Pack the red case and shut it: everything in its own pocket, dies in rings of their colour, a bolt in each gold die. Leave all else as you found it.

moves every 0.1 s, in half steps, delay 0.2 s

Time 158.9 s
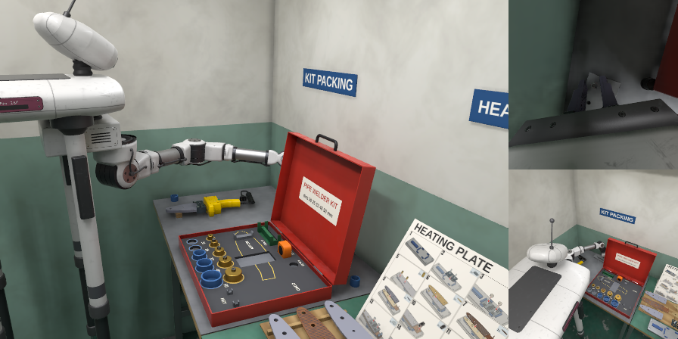C518 R552665602529591469427500431024e445604624

hold
hold
R500500500500500500476
hold
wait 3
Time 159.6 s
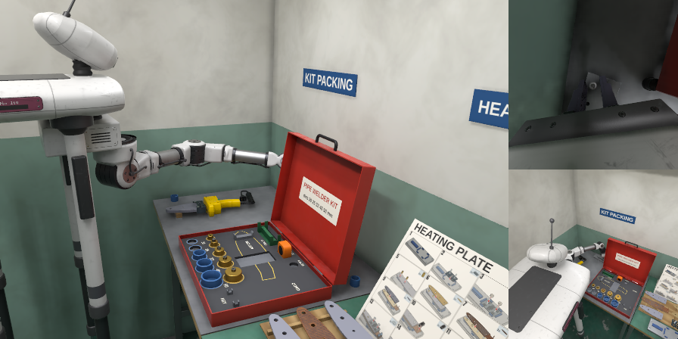C518 R552667602529591469427500431024e444605624

hold
R500488500
R500470500
R493456512498500498500
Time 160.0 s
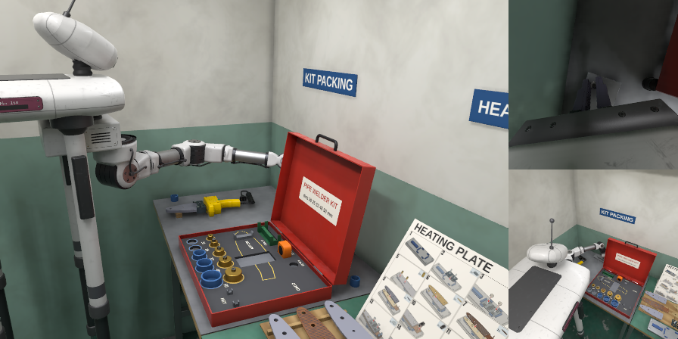C518 R552667602529591469427500431012e444605624

R476458534494500494500
R460466561489498491500
R449478581487498489500
R451484579491498491500
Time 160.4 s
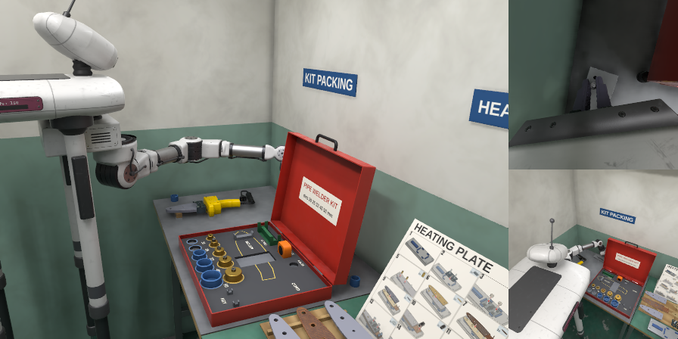C518 R549659606532589467428500431012e441602626

R458492561
R459494525502500502500
R451496487504500508500
R437494458506502508500
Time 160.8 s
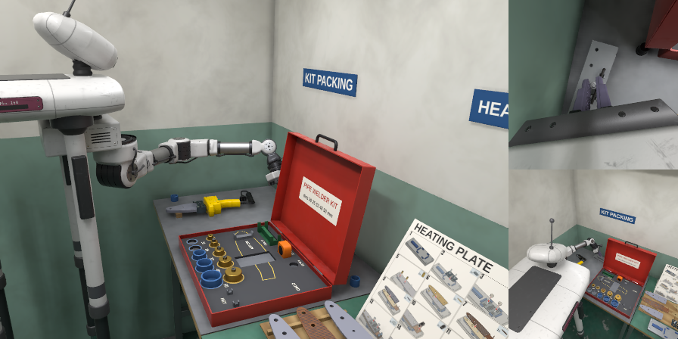C518 R540655620537585463429501430012e429605632

R420494441506502508500
R406494436504504506500
R400494438504508506500
R398494438502516506500
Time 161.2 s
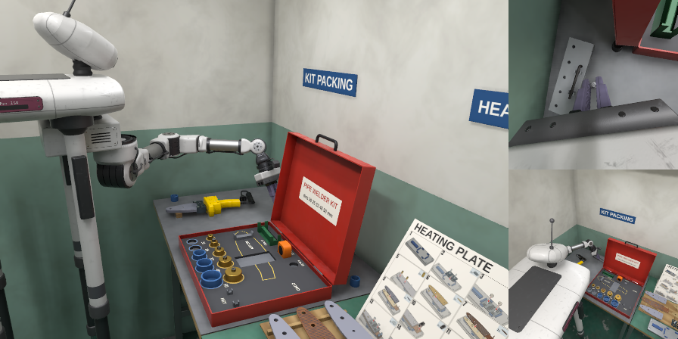C518 R525654612533589467428501431012e418601636

R400494436500526504500
R401494430500532502500
R405494426500532502500
R411494419500532504500
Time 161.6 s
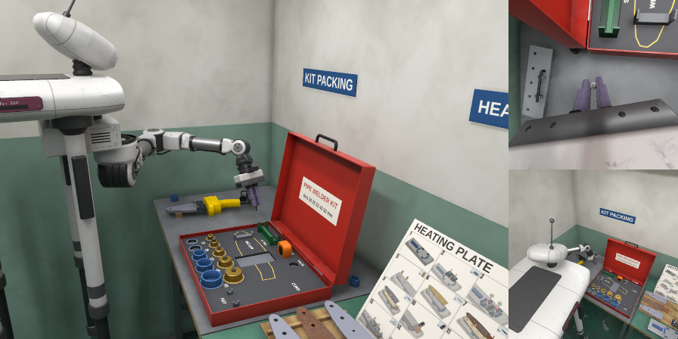C518 R504653599527590465419501441012e402598639

R416494413500534504500
R422494409500534502500
R424494407500534500500
R426494406500532500500
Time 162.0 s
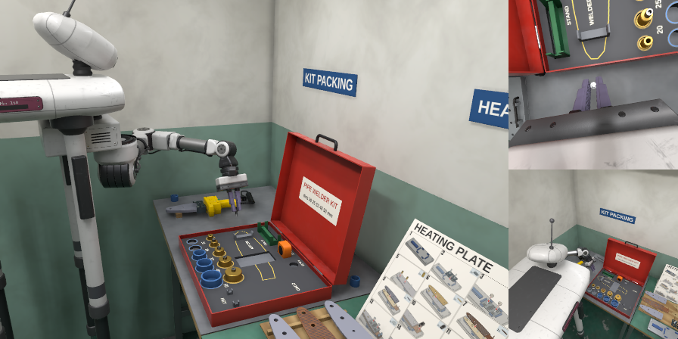C518 R486651582517591461408500461012e392597639

R430496408500532502500
R439502420498528502500
R454510439498520502500
R472510464498512500500
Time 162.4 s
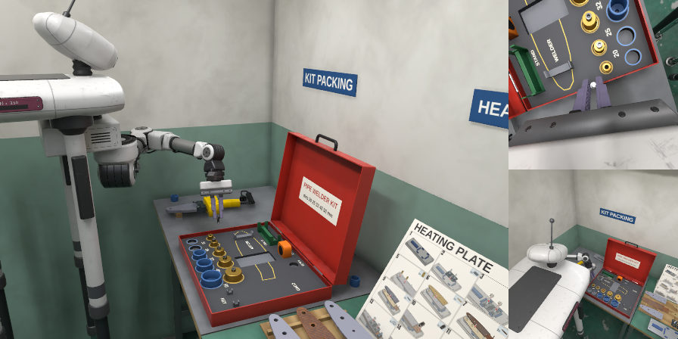C518 R470650564508591459402501482012e390596639

R489506485
hold
hold
hold
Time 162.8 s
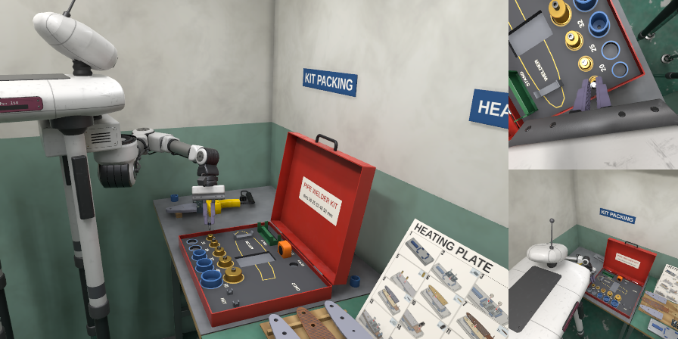C518 R465652557505591458401500490012e392597639

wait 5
R502506498
R504510496
R504512498
R502512500
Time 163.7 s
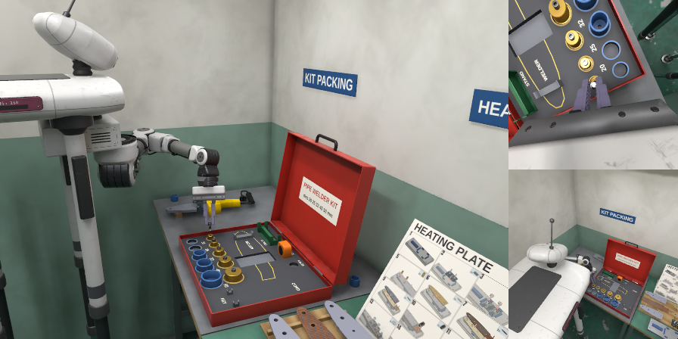C518 R465653557504590458401500490012e392597639

R500516500
R498522498
R500524498
R500522500
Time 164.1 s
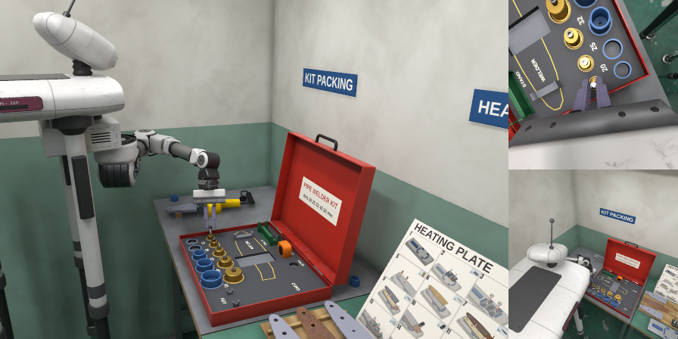C518 R466656557505590458401500490012e393599639

R500522502502500500500
R500520500
R500512500
R500504500
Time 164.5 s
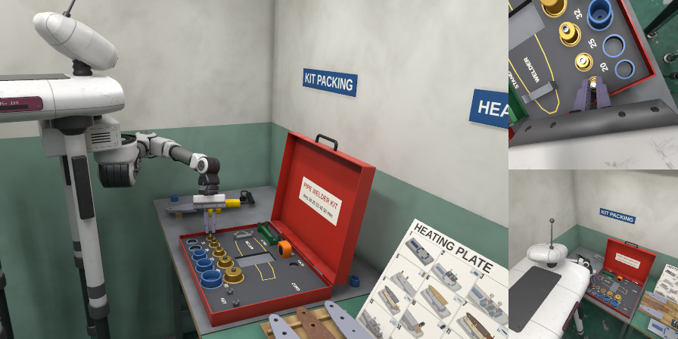C518 R466661557504591458401500490012e393601639

hold
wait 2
R500502500500500500536
hold
hold
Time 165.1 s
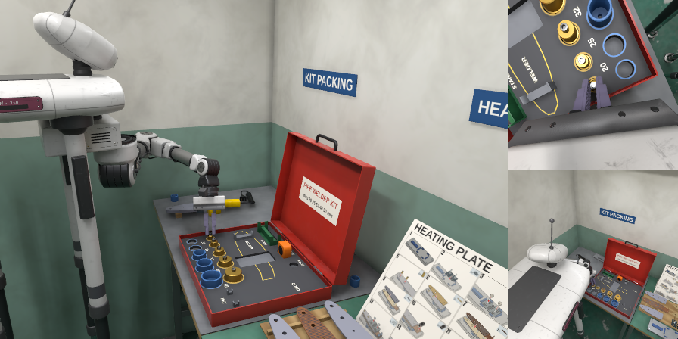C518 R466661557505591458401500490012e393601639

hold
hold
hold
R500492500
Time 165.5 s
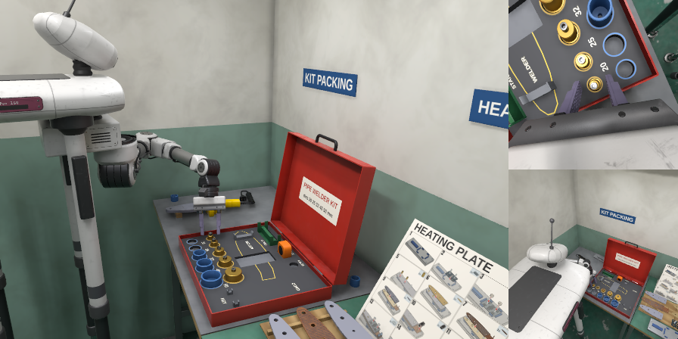C518 R466662557505591458401500490048e393601639

R500482500
R495470508502498502500
R488464525504494502500
R475470550510488501500
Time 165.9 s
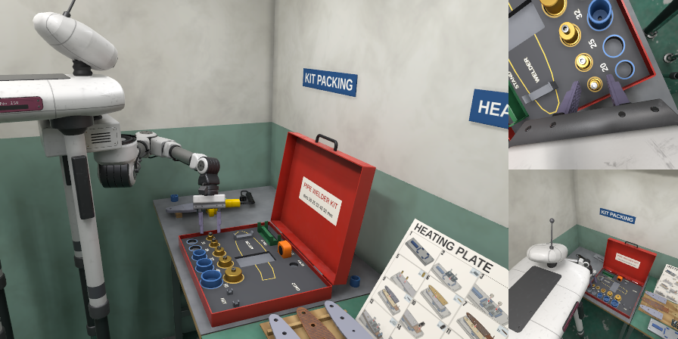C518 R466659557505591458401500490048e393600639

R463482576514484503500
R454494595518480505500
R450502601518478505500
R448504603518478505500
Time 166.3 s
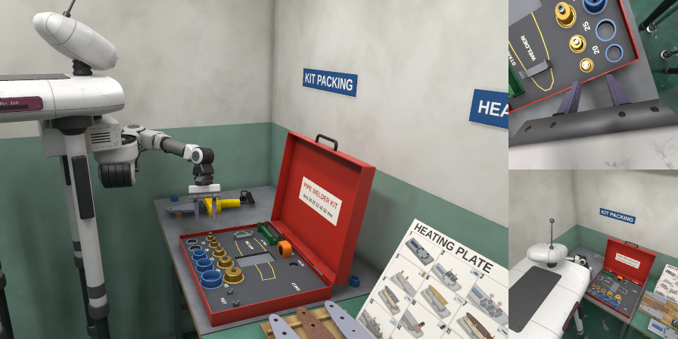C518 R460654569507594466402500481048e383594638

R448506603518478507500
R448506603521478509500
R448506603521478509500
R446504604519478509500
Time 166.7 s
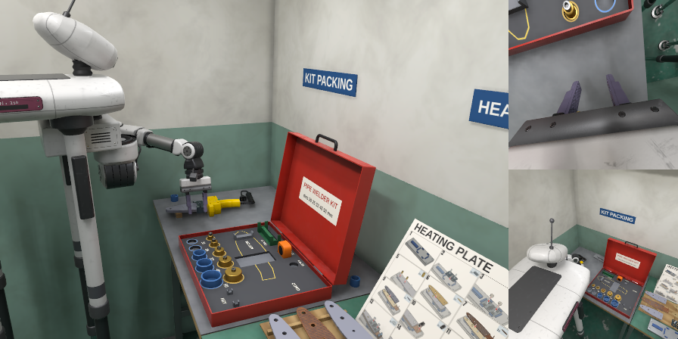C518 R450655591508598480406500465048e362588632

R446504604519478509500
R446504602519478511500
R446504602517478511500
R446504602517478513500
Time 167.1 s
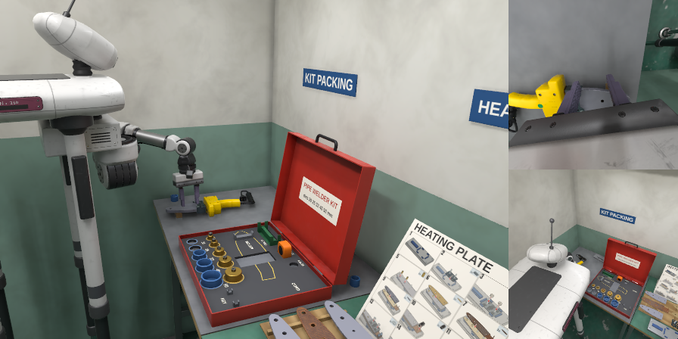C518 R439656612504600494413500451048e349583625

R446504602517476513500
R446504602517476513500
R446504602517478513500
R446504600515478513500
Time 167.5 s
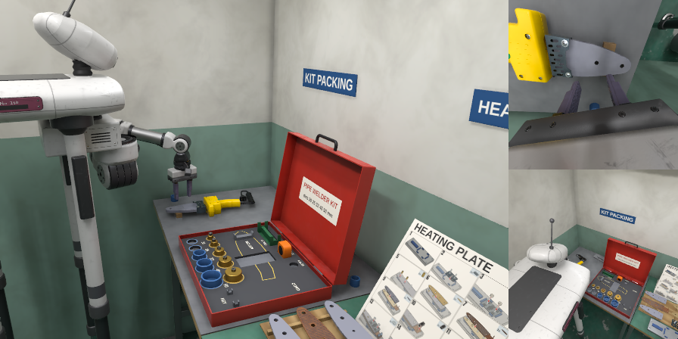C518 R429657633495600506422500437048e344579620

R446504596515478515500
R455508581513482513500
R468514560509488509500
R480516535504492506500
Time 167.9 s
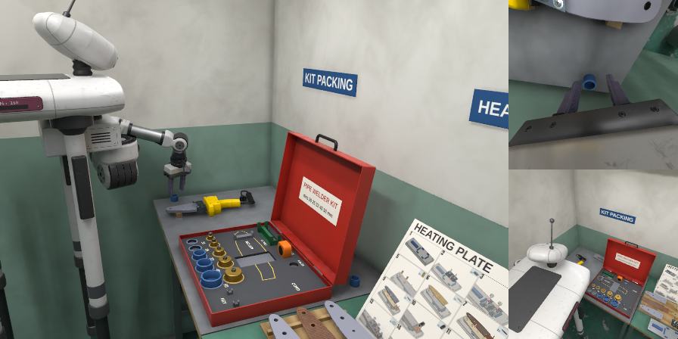C518 R418658654484598514433500425048e344576619

hold
R498502502
hold
hold
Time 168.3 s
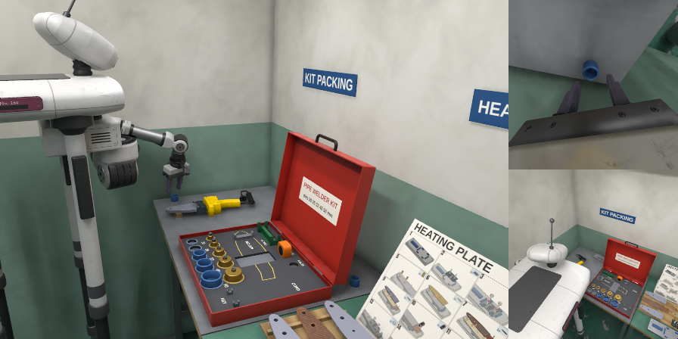C518 R414661660480597516437500422048e345577620

hold
R502508504
R502516506
R500522504
R500522502
R500528500
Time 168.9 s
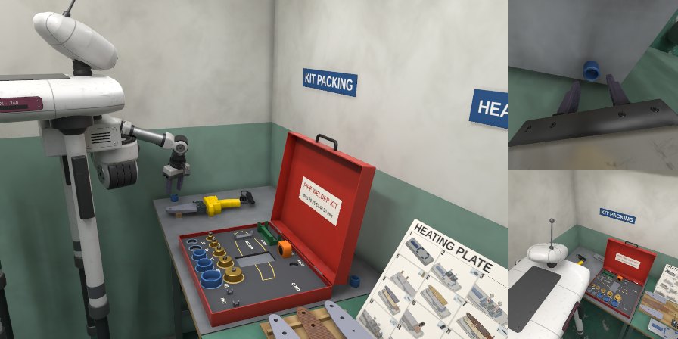C518 R415662661480597516437500422048e346577621

R500530500
R500520500
hold
hold
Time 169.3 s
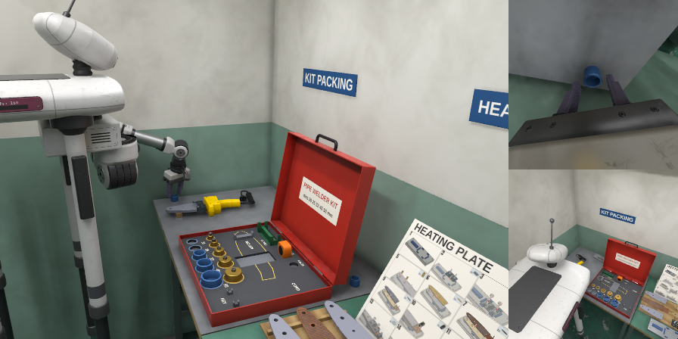C518 R415668661480597516437500422048e346580622

R500500500500502500460
R500500500500500500460
R500500500500500500460
R500500500500500500460
R500500500500500500490
